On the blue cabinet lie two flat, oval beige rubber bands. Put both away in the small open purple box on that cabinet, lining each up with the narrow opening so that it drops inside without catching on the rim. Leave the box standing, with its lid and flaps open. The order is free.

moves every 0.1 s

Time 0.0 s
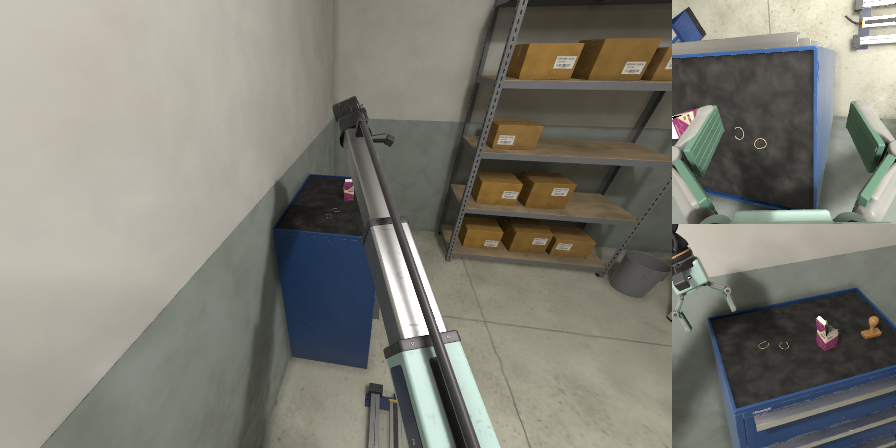C532 R527585458535591522484529406096e512544423

hold
B503500500
B512500500
B524500500
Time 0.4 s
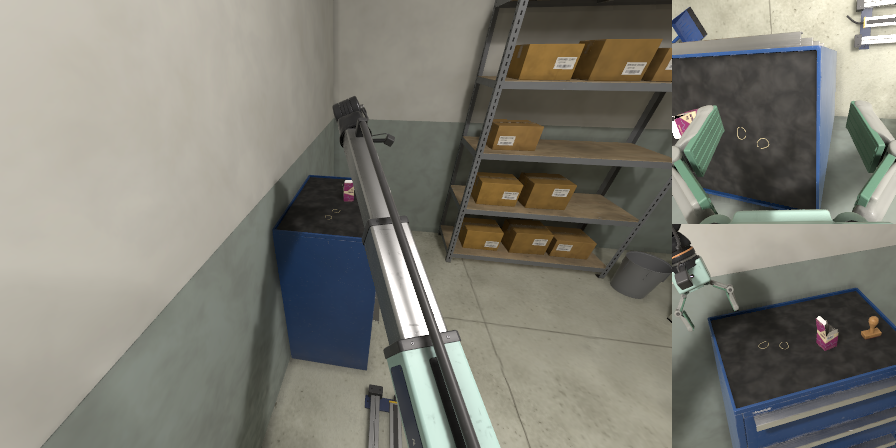C532 R527584458535591522484529406096e512544424

B536500500
B546500500
B554500500
B560500499
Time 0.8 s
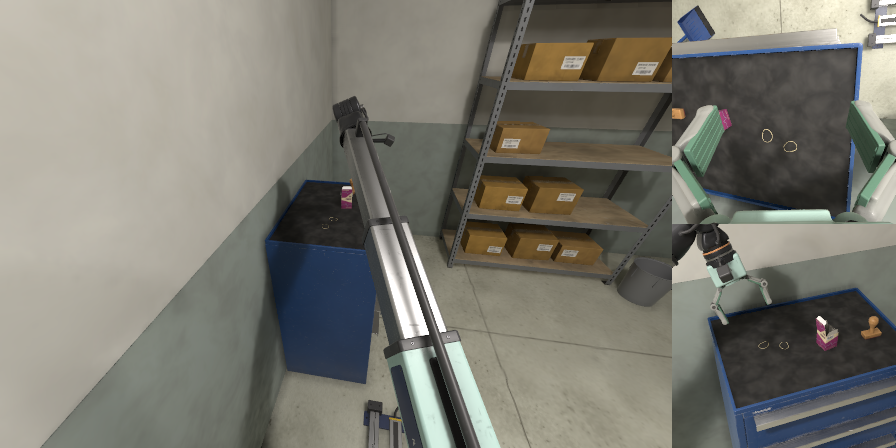C532 R527585458535591522484529406096e511544420

B564500499
B566500500
B565500500
B562500500
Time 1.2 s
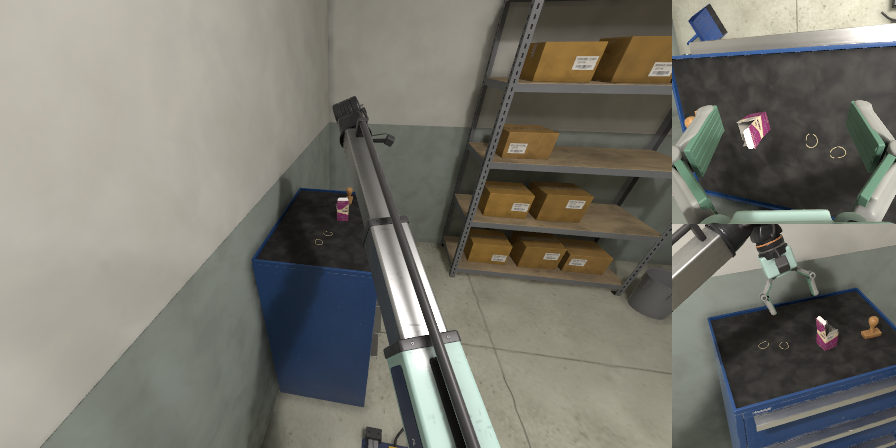C532 R527585458535591522484529406096e511544420

B556501500
B549501500
B540500500
B530499500
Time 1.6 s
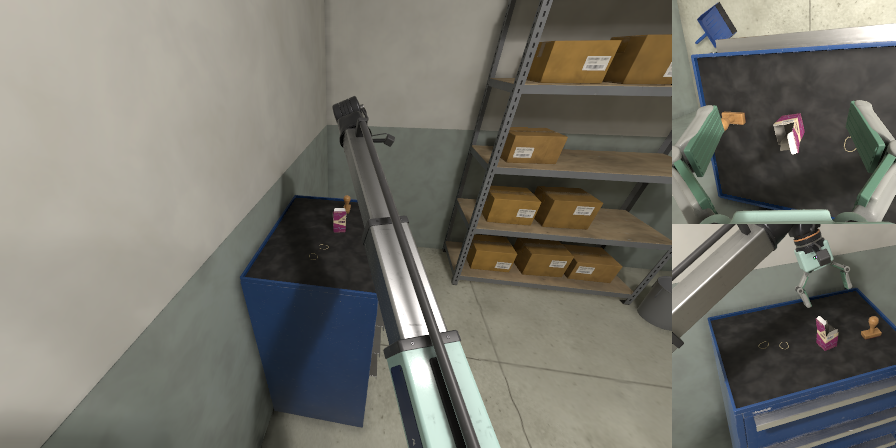C532 R527585458535591522484529406096e511544421

B518500500
hold
hold
hold
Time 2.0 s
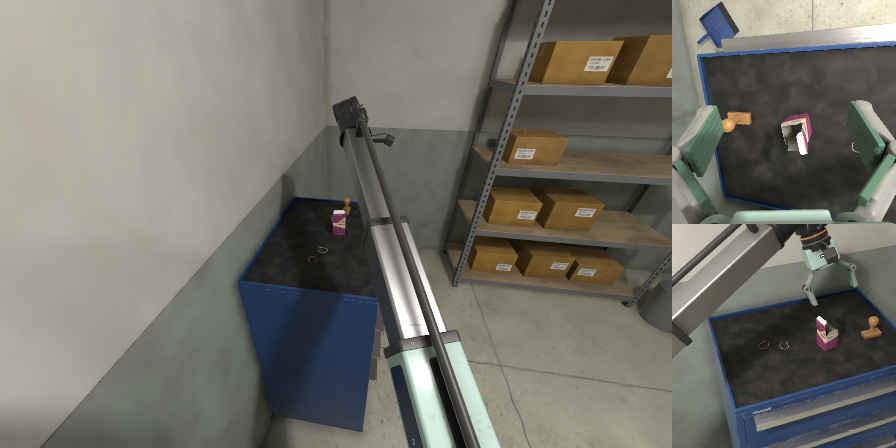C532 R527585458535591522484529406096e512544424

hold
hold
hold
R491507497500501506489
R482516493501503512470
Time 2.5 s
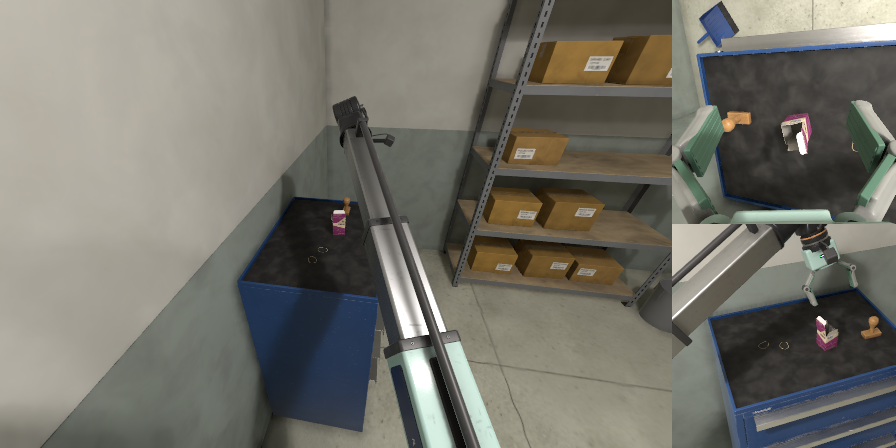C532 R527585458534591522483529406096e512544423

R470529488501505520500
R462540484501506526460
R458550483501506529468
R457556482500507529478
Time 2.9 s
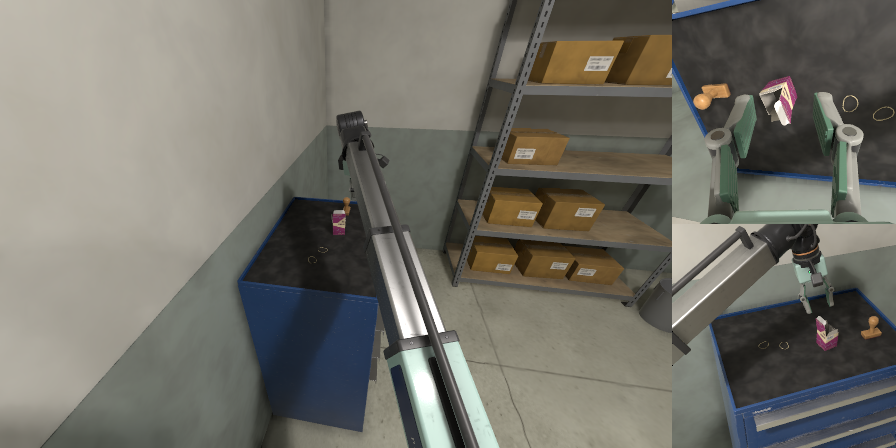C532 R515598453509597522470523408049e514553418

R459560483499506528500
R461562484499506527483
R464561486498506525500
R468558487498505522492
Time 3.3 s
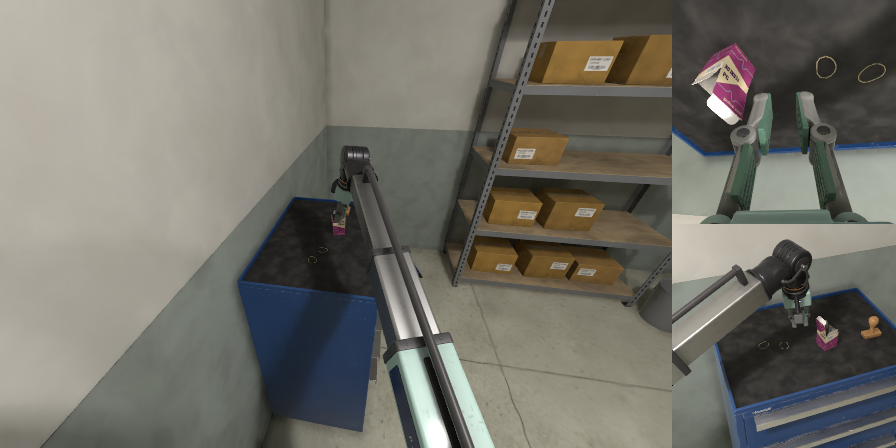C532 R501619447480596521457510410020e517573412

R474549489498504518500
R481538492499503514500
R489522495
hold
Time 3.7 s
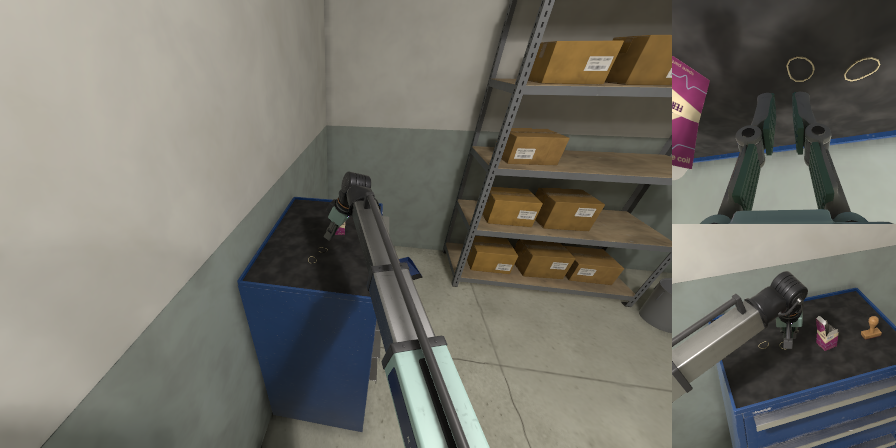C532 R494634444464591520453501412014e518588409

R499502499500500501500
hold
R500500500
R499502501
R494510503
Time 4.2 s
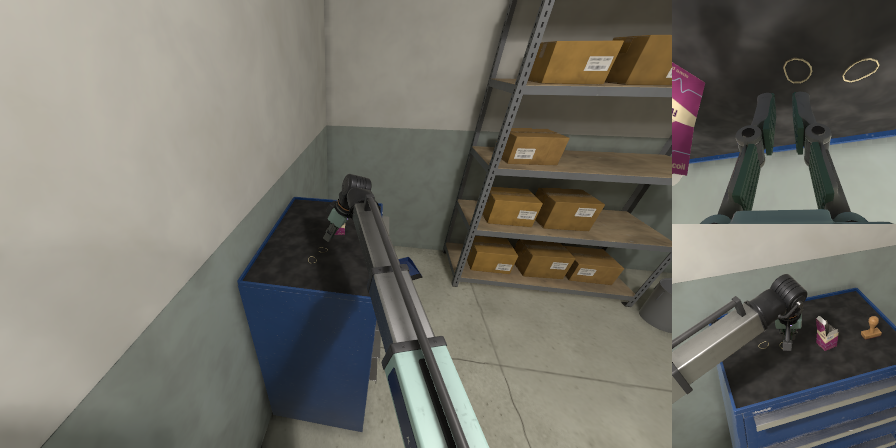C532 R493634444463591520453500412014e519589409

R489519506
R487524506
R489525505
R493522503
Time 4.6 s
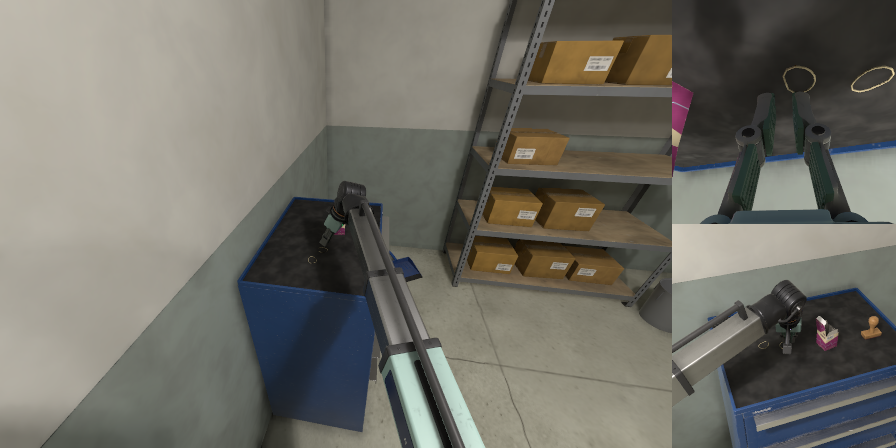C532 R490641446463591520453500412014e515595411

R497518502
R499511501
R500506500
hold
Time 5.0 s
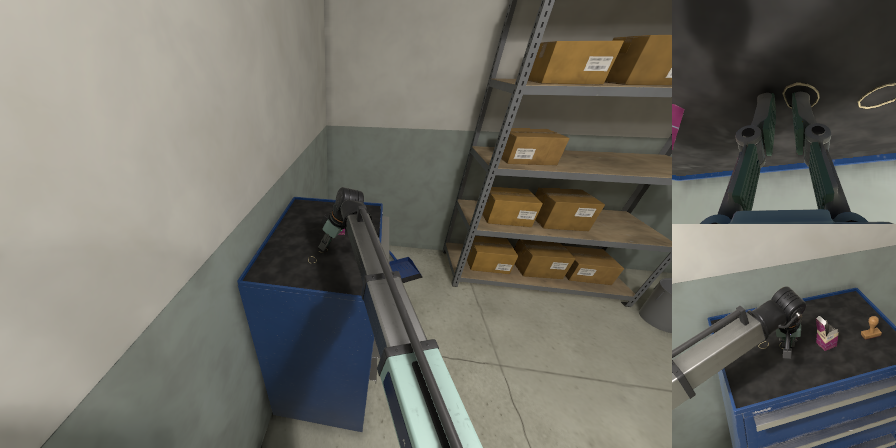C532 R489646447463591520453500412014e514599411

R500502500500500500493
R500502500499500500493
R500502500499500500493
R500501500
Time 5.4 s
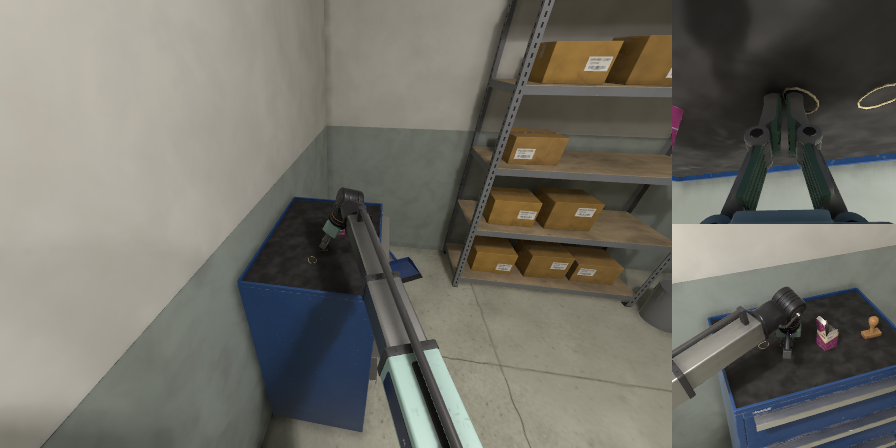C532 R489646446463591520453500412004e514599411

hold
hold
hold
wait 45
R500491500
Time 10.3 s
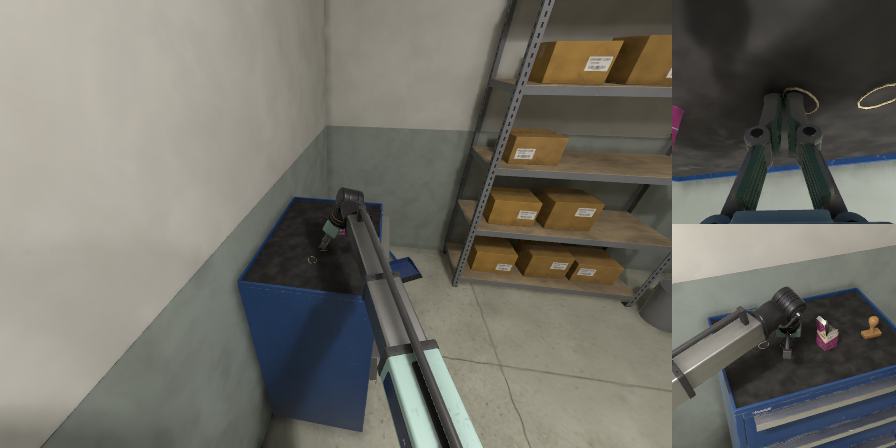C532 R489646446463591520453500412004e514599411

R501481501501499499500
R503467505503497498500
R506459508504495495500
R509452513506492492500
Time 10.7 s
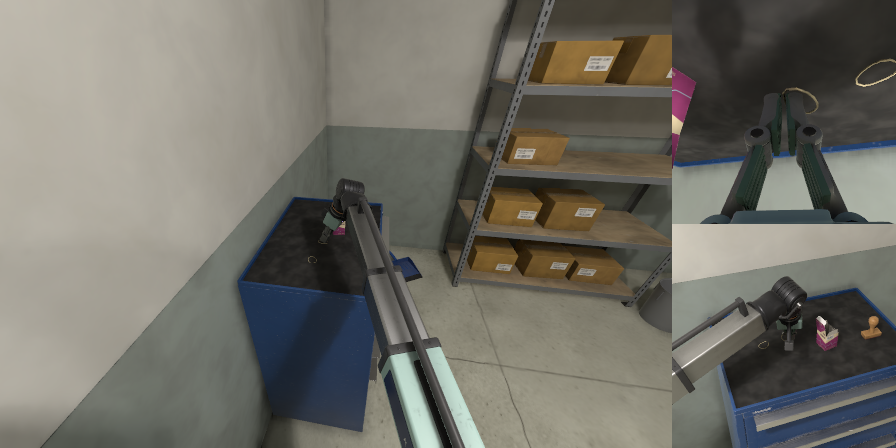C532 R489639447464591521454502411004e514591412

R511448517508490490500
R515447523510487487500
R518448528511484483500
R522458532512481480500
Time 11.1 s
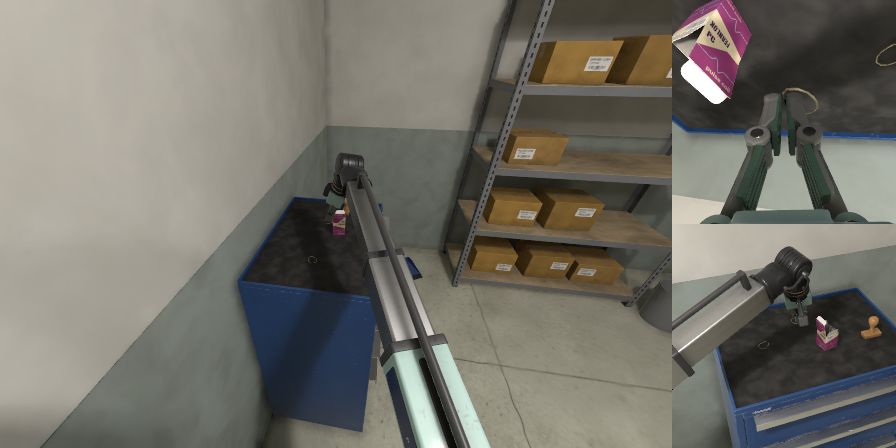C532 R495619455475593527470519406004e513573416

R522470533513480478500
R520484529511482480500
R515492523508486484500
R509498514505492490500
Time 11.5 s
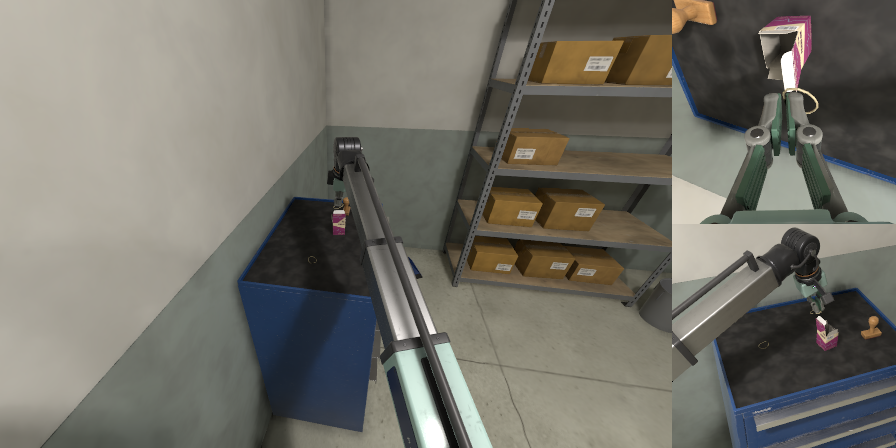C532 R501611464489593534495534406004e512566422

hold
hold
R500500500500500500500
hold
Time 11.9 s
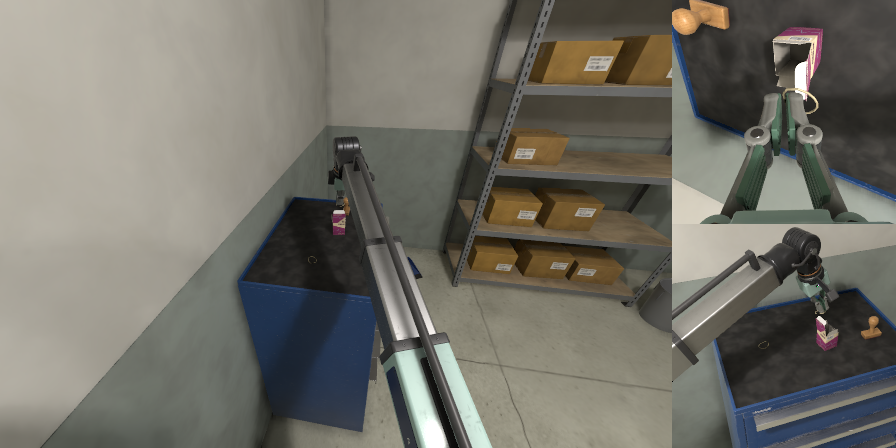C532 R502611467493593537502537407004e511566423

R500501502499500500500
R498504510495500499500
R496508519490499498500
R493512529484499497500
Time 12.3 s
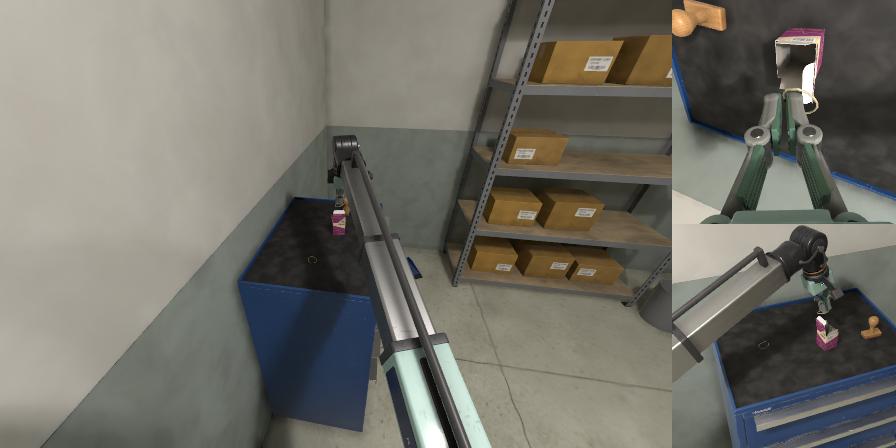C532 R502612471494595530503530405004e510566428

R492516533481499497500
R493521526480499496500
R495527515482499497500
R498528505486500497500
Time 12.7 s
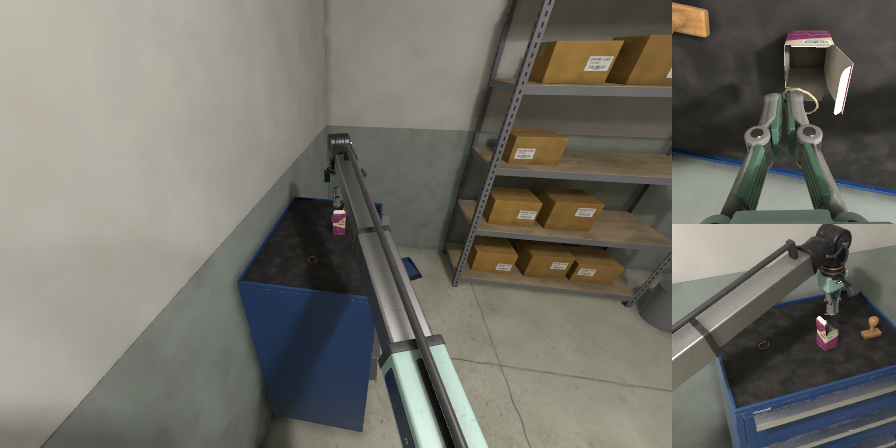C532 R499620479498600508505508400004e505569450

R499527499489500498500
R500524498
R500521497
R500519498499500500500
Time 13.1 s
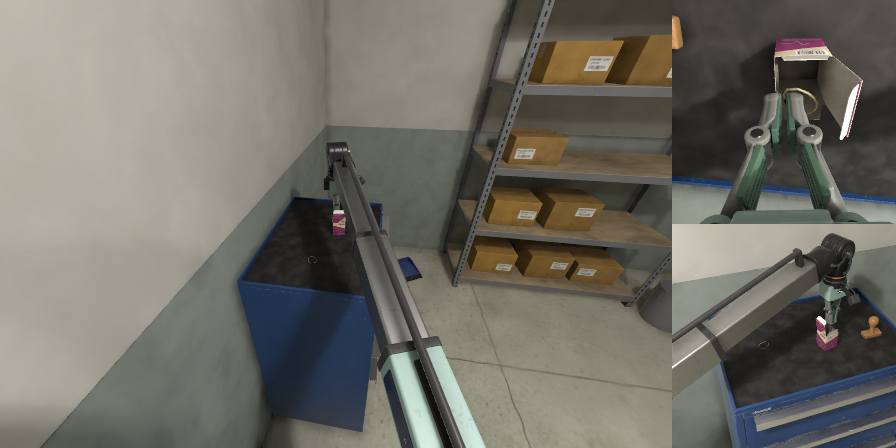C532 R499628478500600500505500400004e504577455

R500517498
R500512499
R500506499500500500508
hold
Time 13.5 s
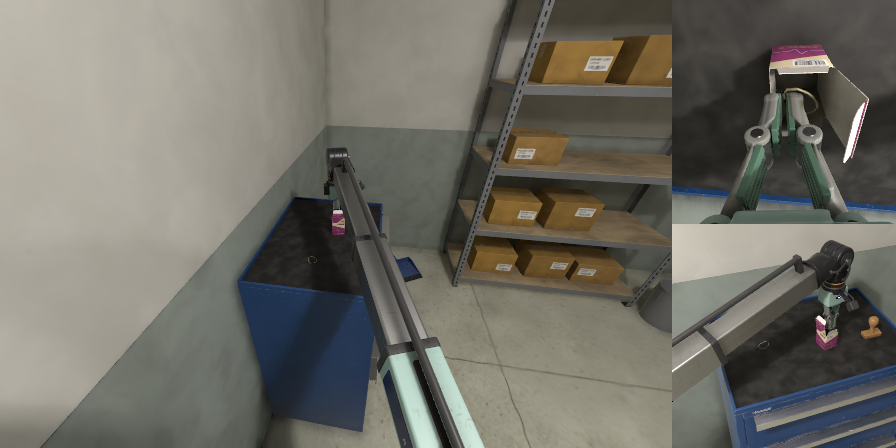C532 R499632478499600500505500400004e504581454

hold
hold
hold
hold
R500490501
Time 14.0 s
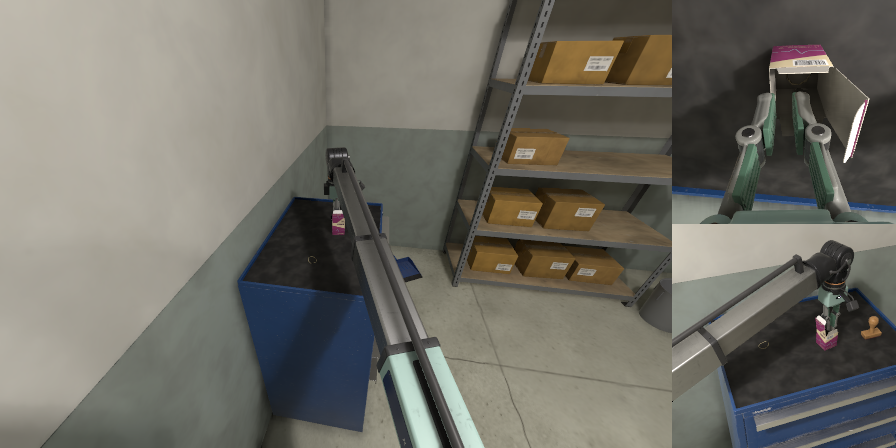C532 R499632478499600500505500400014e504581454

R500478503
R500464504502500500500
R500456503505501501500
R497453495510505503500
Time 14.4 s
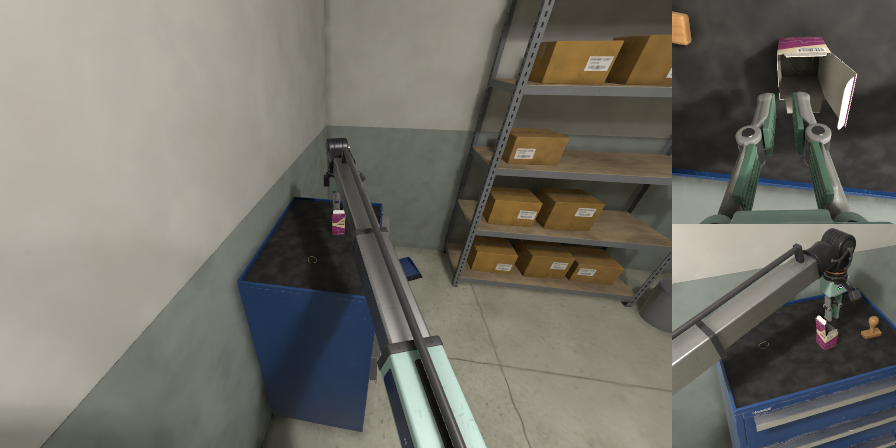C532 R499624479499600501505501400014e504572454

R493456483514512506500
R488476464513521509500
R484498448509529511500
R482518439506533513500
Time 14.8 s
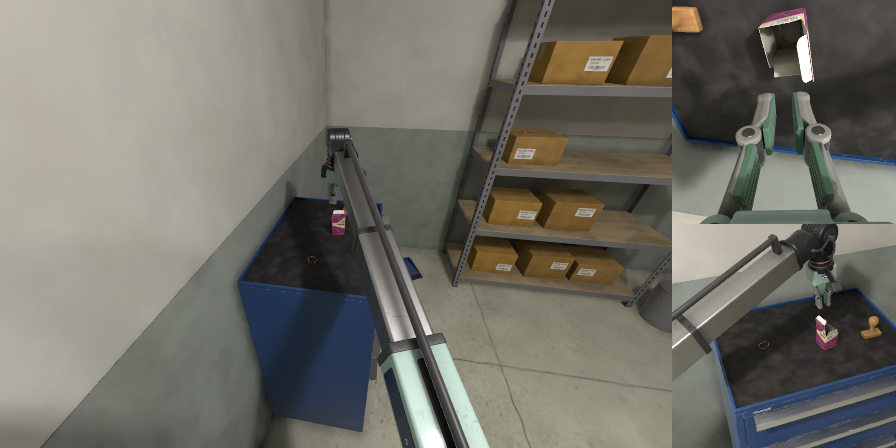C532 R496612469493598517483516403014e505564436

R480526437504534515500
R481531437503533516500
R482534439502532516500
R483535442501530516500
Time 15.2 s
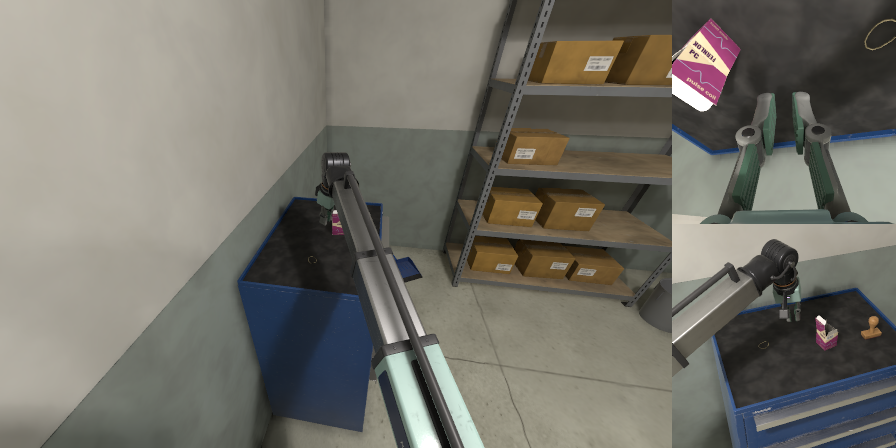C532 R489622447484595527443513419014e504576409

R484534446500528515500
R487528455500523513500
R490522466500517510500
R494513480500510506500
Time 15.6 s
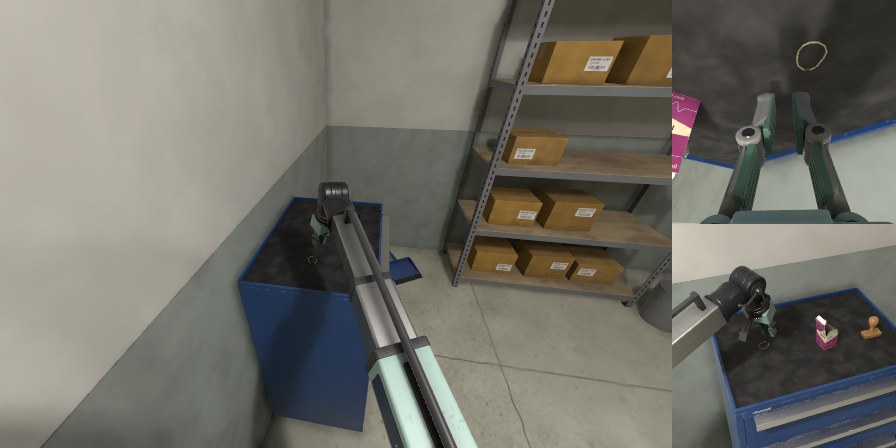C532 R485632430477592533421502439014e504587389

hold
hold
hold
R496510505
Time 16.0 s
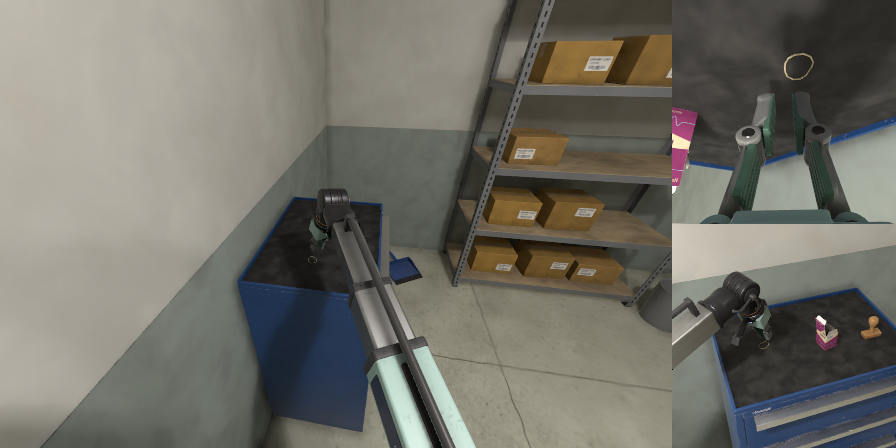C532 R484634428477591534418500442014e504589386

R492519510
R490527513
R491527512
R494523507
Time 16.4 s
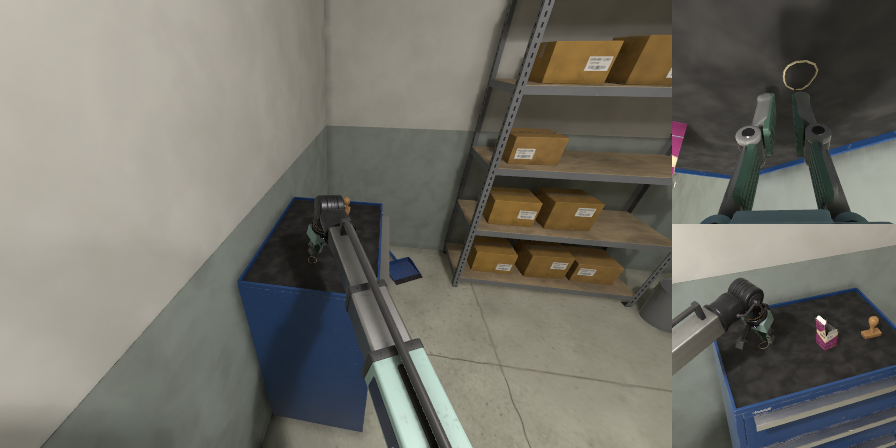C532 R481642432477591533418500442014e502595390

R497518503
R499511501500500501500
R500505500
hold
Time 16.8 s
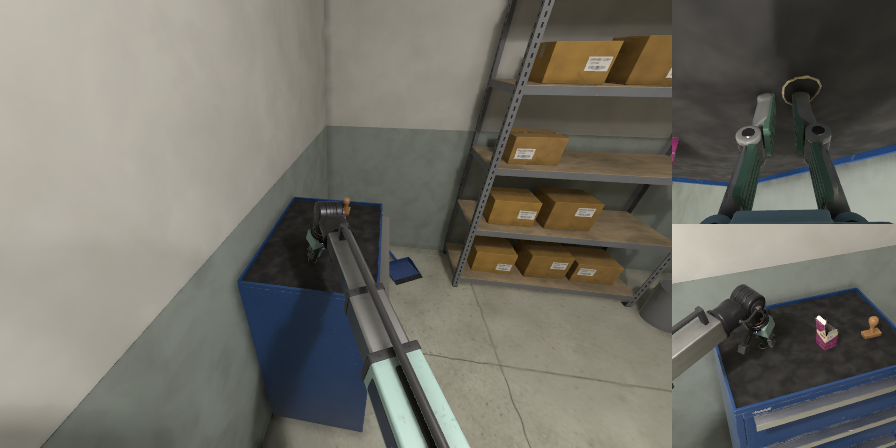C532 R480646433476591534418500442014e501599390

hold
R500502500500500500486
hold
hold
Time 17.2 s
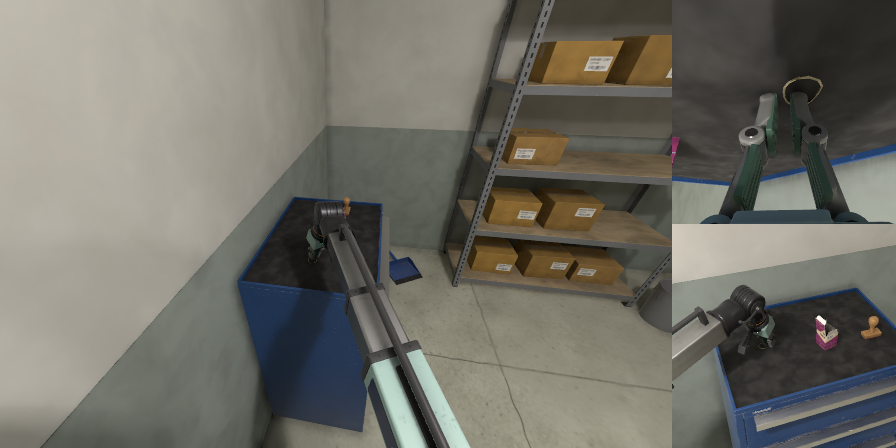C532 R480646433476591534418500442004e501599390

hold
hold
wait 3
R500492500
R501482502500498499500
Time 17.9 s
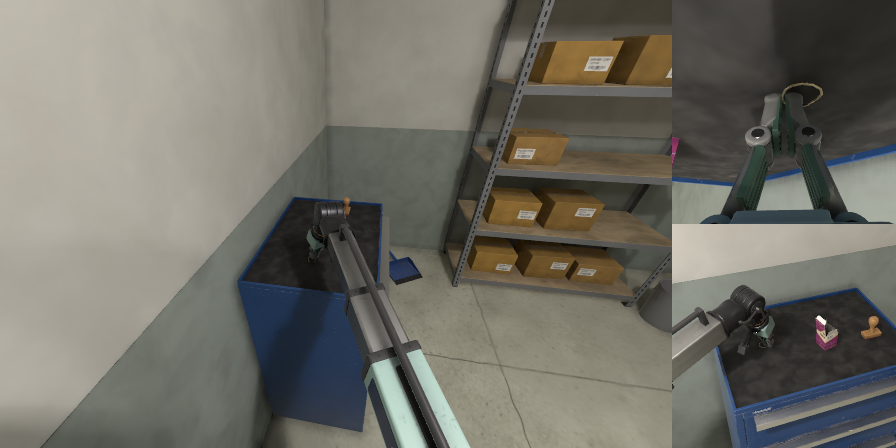C532 R480646433476591534418500442003e501599390

R504470508501494496500
R509463516503488493500
R514461525505482489500
R519459531506477487500
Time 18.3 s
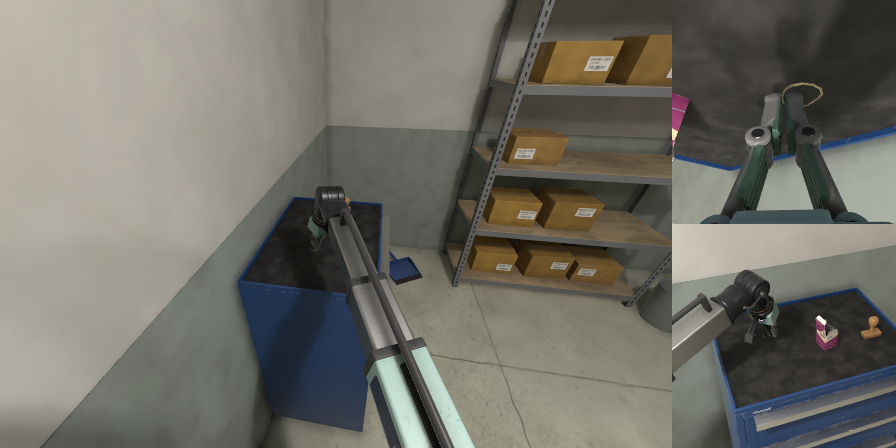C532 R483634437478592534426507433003e502588395

R522461536506473484500
R524461539507471483500
R525465541507470482500
R526468541506469482500
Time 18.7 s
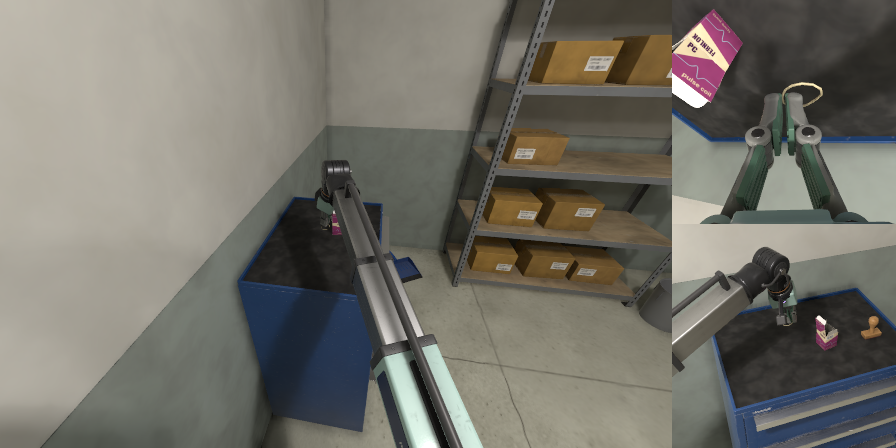C532 R491621450485592535456525414003e505576408

R524474540505470482500
R522478537504472483500
R519483531504477486500
R514488523503482490500
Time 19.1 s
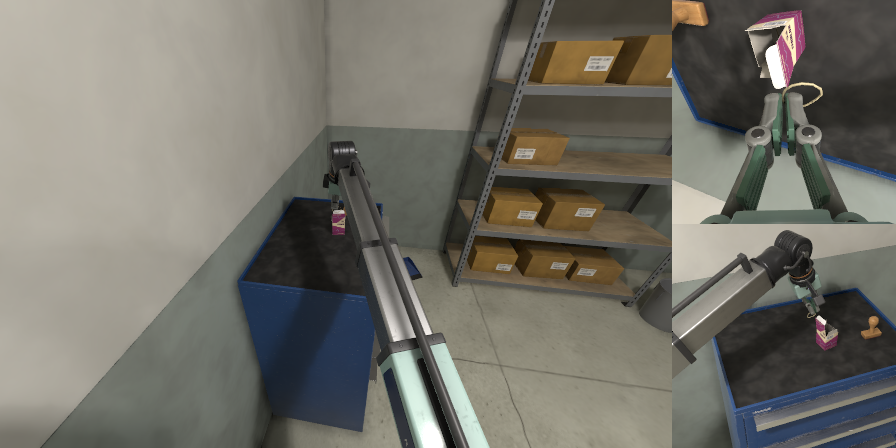C532 R499612464491593536493535407003e509567420

R508494513502489494500
R503497506
hold
hold
